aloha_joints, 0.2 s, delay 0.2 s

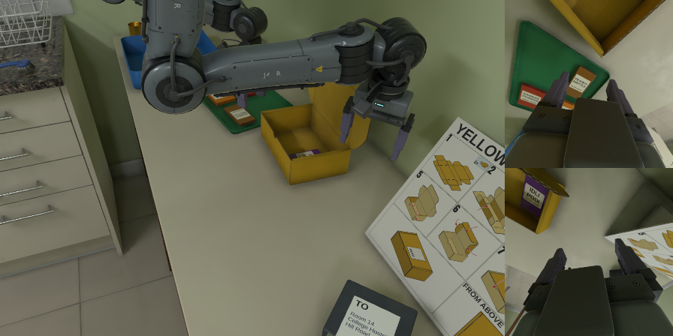R joints -16 -7 8 116 3 -100 -55, 335 -253 999, 1 9 -100, 69 -72 -6, 94. L joints -27 15 -18 110 -27 -78 -7, 224 169 901, 0 0 -100, -84 -55 0, 73. Torso joints 671. Base. Camera -82 -796 1461, 23 74 -63, 95 -31 -1
[-0.463, 0.268, -0.309, 1.916, -0.479, -1.367, -0.121, 0.78, -0.276, -0.125, 0.131, 2.018, 0.048, -1.737, -0.964, 1.00, 0.671, 0.000, 0.000, 0.000]

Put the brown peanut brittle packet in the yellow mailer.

[-0.555, 0.327, -0.074, 1.926, -0.782, -1.233, -0.362, 0.78, -0.276, -0.123, 0.130, 2.018, 0.048, -1.736, -0.963, 1.00, 0.671, 0.000, 0.000, 0.000]
